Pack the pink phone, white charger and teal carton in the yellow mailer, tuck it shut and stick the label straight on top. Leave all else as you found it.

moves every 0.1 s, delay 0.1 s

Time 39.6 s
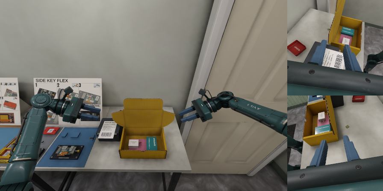C534 R546609357416554499499500600036e612563287 L449601353587549510508505400035e411599280

L507521516496506505500
L502508506499502503500
hold
hold
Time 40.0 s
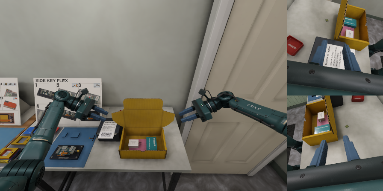C534 R546609357416554500500500600036e612563287 L451609359584555499499500400035e413594286

hold
Re499505500
Re498511498
Re497516497
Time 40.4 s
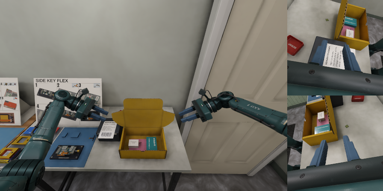C534 R546610357416555500500500600036e612563287 L451608359584555499499500400035e413594286

Re496518496
Re495519496
R500500500e494518497
Re493518498
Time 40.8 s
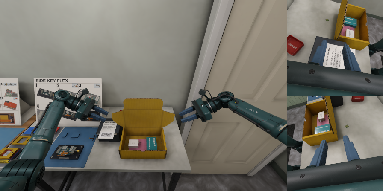C534 R546610357416555500500500600036e609573285 L451609359584555500500500400035e413594286

Re492518497
Re491518497
R500500499e490518498
Re491516498
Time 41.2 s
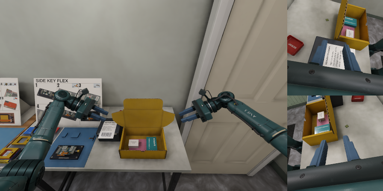C534 R546610357416555500500500600036e606580284 L451609359584555500500500400035e413594286

R501501500
hold
hold
hold
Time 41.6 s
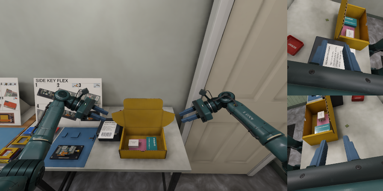C534 R546610357416555500500500600036e604582283 L451608359584555500500500400035e413594286

R482499500 L518500496500501500500
R465498499 L535500493
R463498499 L537501494
R473499499 L527500497
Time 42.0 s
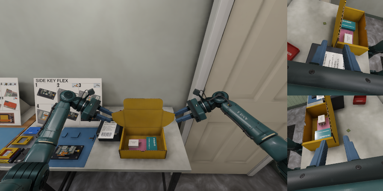C534 R535609357416555500500500600036e601584285 L462608357584555499499500400035e417598285

R486499500 L514500499
R495500500 L505500500
hold
R500500500500500500464 L500500500500501499464
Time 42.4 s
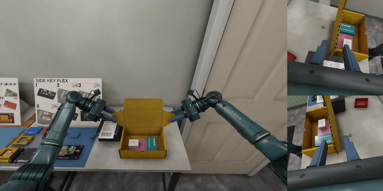C534 R532609357416555500500500600036e600584286 L466608357584555499499500400035e419599285

hold
L500499500500500500500
hold
hold
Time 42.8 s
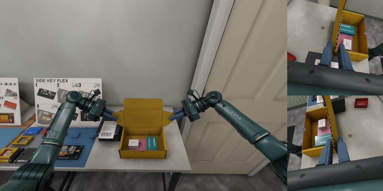C534 R532609357416555500500500600003e600584286 L466608357584554499498500400005e419598285

hold
hold
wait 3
R500501498500508500500 L500501497500493500500
R500501496500515500500 L500501495500485500500
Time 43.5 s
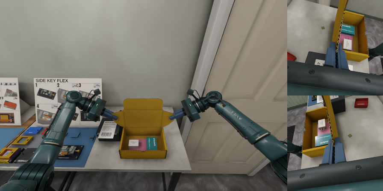C534 R532609357416555501501500600003e602585284 L466608357584554499499500400002e419600284

R500501493500518500500 L501501493500482500500
R500501494499519500500 L501501493499482500500
R500501494499519500500 L502501494499481500500
R499501494499519500500 L502501494499481500500
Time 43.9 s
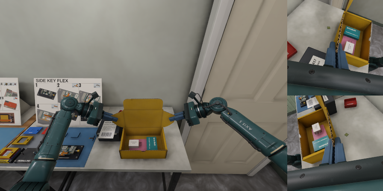C534 R531609354419554523527500596003e610586274 L466608354581554522526500403002e419608272

R499501494499519500500 L503501494499482500500
R498501495499519500500 L503501494499482500500
R498502495499518500500 L504501495499481500500
R497502495499518500500e502505489 L504501495499481500500
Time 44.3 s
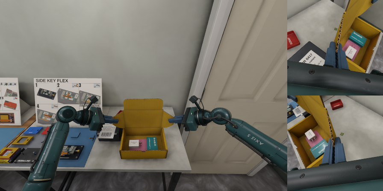C534 R530609352427554542550500587003e614585269 L467608352574554540548500412002e420613264

R497502495499518500500 L505501495499482500500
R496502495499518500500 L505501495499483500500
R496502495498518500500 L506501495499482500500
R496502496498517500500 L505501496499484500500e529509485
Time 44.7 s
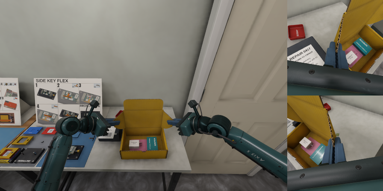C534 R529609350443554562573499568003e612591263 L468608350558554561573500431002e429619252

R497502498498511500500 L504501498499490500500
R499502500499503500534 L502501500499498500534
R501502502499494500500 L499501502499507500500
R503502503499487500500 L497501503500513500500
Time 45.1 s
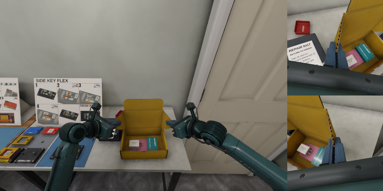C534 R528609349451554568581500559008e610594263 L469608349550554567580500440009e433620251

R505500502500484500500 L495500503500515500500
R507499500500485500500 L492500500500515500500
R513499495500488500500 L486499495500513500500
R519500490500489500500 L480499491500511500500
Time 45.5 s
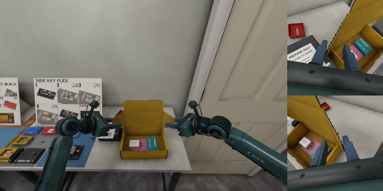C534 R530609349438555556567500574037e617585264 L467609349563555555565500424036e425617255

R523500491500487500500 L478500492500512500500
R523500496500485500500 L478500496500515500500
R517500504500483500500 L482500504500517500500
R511499510500481500500 L487500511500518500500
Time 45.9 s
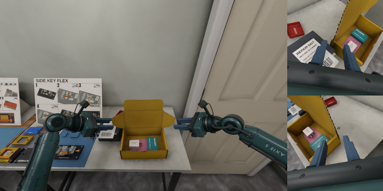C534 R539609347430555545554500584037e621579261 L459609347572554544552500415036e418615257

R506499514500480500500 L492500515500519501500
R504500517501481500500 L495500517500519501500
R503500518501481500500 L497500519500518500500
R501499517500482500500 L499500518500517499500
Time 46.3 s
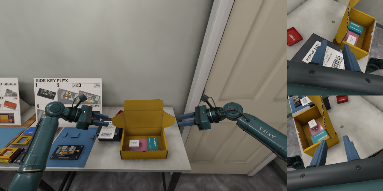C534 R543609353419554521526500597037e613582273 L454608353581555519523500403036e413604275

R496498516500482502500 L503499517501517497500
R492498515501484505500 L508498515501516496500
R484499508501490504500 L516498509500510497500
R477499500 L522499500
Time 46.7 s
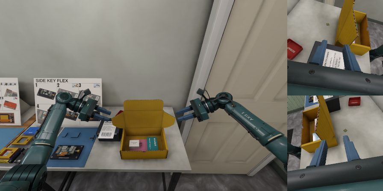C534 R541608359414551503503500600037e604582285 L456608359586551501501500400036e415596286

R476499492 L524500491
R478500488 L522500487
R480501488 L520501487
R479501490 L521500489
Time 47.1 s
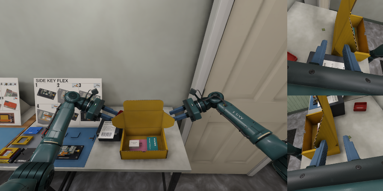C534 R531608357413550500500500600037e601584285 L466608357586551499498500400036e420600284

R475500493 L524500493
R472500497 L528500497500500499500
R471501500 L530500499
R473499501500500500464 L529500499500500499492
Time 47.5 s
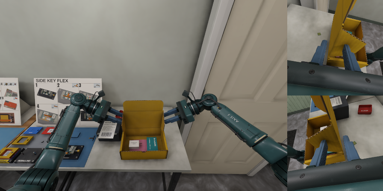C534 R522608354414550500500500600037e600585286 L474607354586550498498500400036e423602283

R482500503 L518500499
R493499507 L507501499
R499500506
R500500504 L501501500500500500497
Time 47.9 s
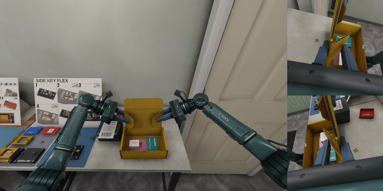C534 R515608356414550500499500600014e595586289 L482607354587550498498500400029e427603283

L500500500
R500500502
hold
hold
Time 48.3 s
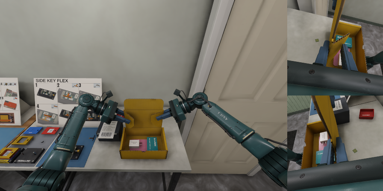C534 R515608356414550499498500600007e594585289 L482607354587550499498500400026e427603283

R500501497508502500500 L500502494507500500500
R500501491516502500500 L500503488516500500500
R501502488520502500500 L500504485520500500500
R501503489520502500500 L500505486520501500500
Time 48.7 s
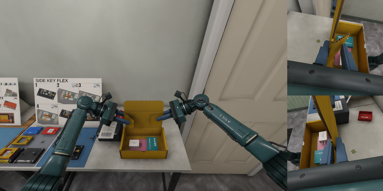C534 R515608353413550506498485599007e599588284 L482608351587549506499515401027e425608276

R501505490520502500500 L500506487520501500500
R501505490520502500500 L500507487520501500500
R501506490520503500500 L500508487519500500500
R502507491520503501500 L500509487519500500500
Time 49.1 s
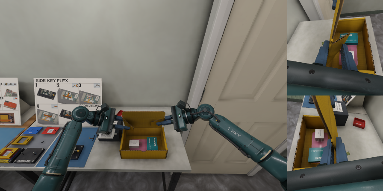C534 R515610348413546519498458591007e605592274 L482611346587545520499543410027e424614264

R502508492520502501500 L500510488520501500500
R502509493520502500500 L499511489520501500500
R502510493520503500500 L499512490520501500500
R502510494519503501519 L499512491518501500500
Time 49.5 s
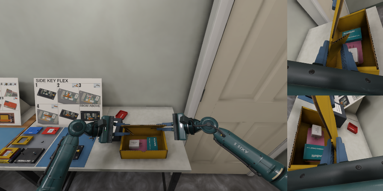C534 R514613343413538531497433575007e607596265 L482614342587537532499567426027e425618252

R502506498512503501500 L499508494511500500500
L499504497504500500500
hold
R502500499
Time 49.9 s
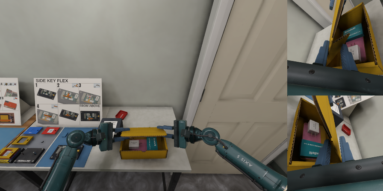C534 R515615342413532538500423564026e607598261 L482616340587531537500577436027e426619247

R510497495
R520492491
R528489488
R529486487500500499474e523480483
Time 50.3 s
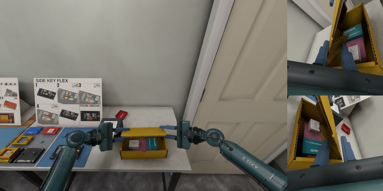C534 R521613339413532538500424564026e612594256 L482616340587531537500577436027e426619247

R519474489496503497500
R504463492492507494500
R485464494491509493500e508478519
R472471497491509493500e490501527
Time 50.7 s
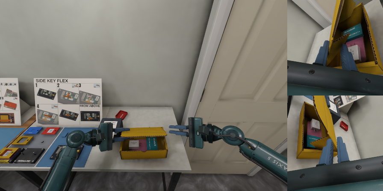C534 R526601335418540541500428570002e621582258 L482617340587531537500577436027e426619248

R461478497491509493500e474516536
R454484495491508493500e462521542
R450491491491507493500 L499500501500500501490
R448498486491506493500 L500499502500500501490
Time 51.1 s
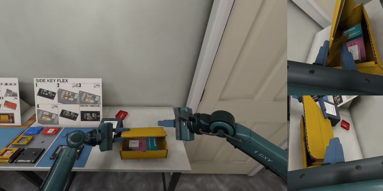C534 R509593333429554545501437578000e606590274 L482617340587532537499577436027e426619248

R448503483492505493500 L500497504500500500490
R451507482492505494500 L500496504499500500482
R464510484494504495500 L500497504
R483512486
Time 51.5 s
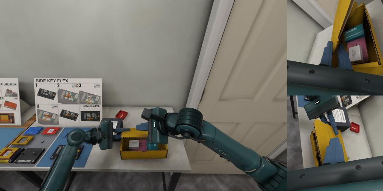C534 R488594326438565543502446584000e584595287 L482615341587532537499577436007e426619250

R496514489
R500516491
R499518493
R499521495
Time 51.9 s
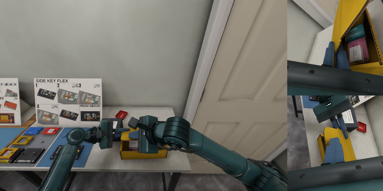C534 R486599322439566543502447585000e584598285 L482615341587532537499577436006e425619250

R500522498 L500498501499500499500
R500522501
R500522504
R500521506
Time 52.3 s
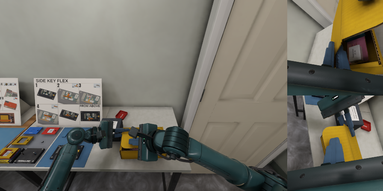C534 R486607320439566543502447585000e586601280 L482615342587533537498577436006e425619250

R500519508
R500517511
R500514514
R501510518
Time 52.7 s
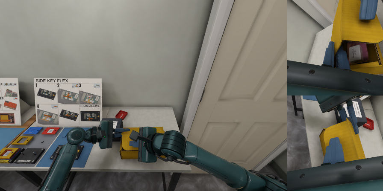C534 R485614324438566543502447584000e587602279 L482615342587533537498577436006e425619250

R501507516
hold
hold
hold
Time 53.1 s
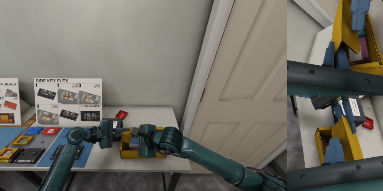C534 R485615328438566542501447585000e586601280 L482615342587533537499577436006e425619250

hold
hold
hold
R502509500 L500504496508500500500
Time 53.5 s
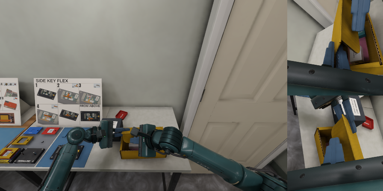C534 R485615328439567543501447585000e586601280 L482615342587532537499577436006e425619250

R502517497 L500509493515500499500
R502520494 L500512491518500499500
R503516492 L499512492518501500500
R507503486500498500500 L499511494515501500500
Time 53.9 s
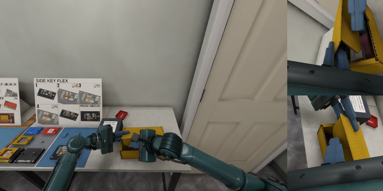C534 R486622325439567542501447585000e587603276 L482618340587522544499590456006e428621242

R513487482500497500500 L499509495511501500500
R519473494500497500500
R522468511 L499504499
R520478530 L499503500500500499500
